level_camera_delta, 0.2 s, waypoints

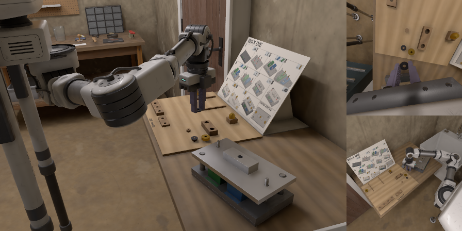R 62 375 836, 0 100 1, 78 0 63, 21. Base. Camera 519, -2 43 90, 100 5 0

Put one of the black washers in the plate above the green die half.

R530500410499487500479 B500500500
